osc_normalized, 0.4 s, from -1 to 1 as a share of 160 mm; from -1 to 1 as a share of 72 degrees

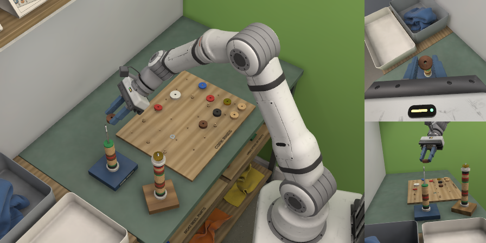R 639 -171 1074, 63 44 -65, 57 -82 1, 31. Base. Camera 242 740 2175, 13 -64 -76, -98 -20 0

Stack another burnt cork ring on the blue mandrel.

[0.086, 0.059, -0.014, 0.000, 0.000, 0.000, 1.00, 0.000, 0.000, 0.000]
